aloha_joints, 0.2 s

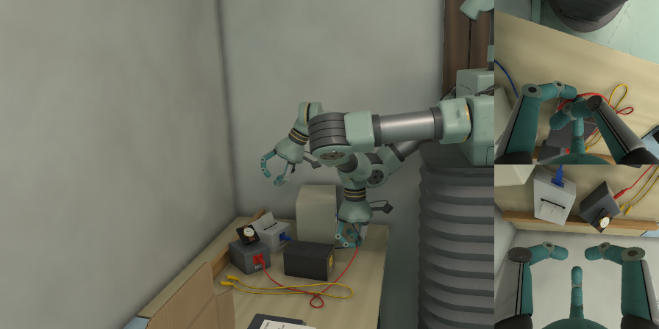R joints 49 -5 -24 95 63 -148 24, 629 -62 255, 53 0 -85, 40 88 26, 29, tips 0 -23 133, 19 11 133, -20 12 132. L joints 89 11 -121 112 97 -73 78, 376 18 79, 0 0 -100, -68 73 0, 16, tips 0 -28 100, 9 -3 131, -9 -3 131. Torso joints 431. Base. Camera 303 1177 625, 30 -92 -24, -95 -29 -8
[1.555, 0.190, -2.107, 1.952, 1.687, -1.275, 1.361, 0.11, 0.000, -0.028, 0.100, 0.009, -0.003, 0.131, -0.009, -0.003, 0.131, 0.863, -0.088, -0.412, 1.660, 1.094, -2.582, 0.412, 0.20, 0.000, -0.023, 0.133, 0.019, 0.011, 0.133, -0.020, 0.012, 0.132, 0.431, 0.000, 0.000, 0.000]

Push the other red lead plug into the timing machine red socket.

[1.555, 0.190, -2.107, 1.953, 1.686, -1.275, 1.360, 0.00, 0.000, -0.028, 0.100, 0.003, -0.002, 0.128, -0.003, -0.002, 0.128, 0.863, -0.087, -0.412, 1.660, 1.094, -2.581, 0.412, 0.20, 0.000, -0.022, 0.133, 0.019, 0.011, 0.133, -0.020, 0.012, 0.132, 0.431, -0.002, 0.014, -0.072]
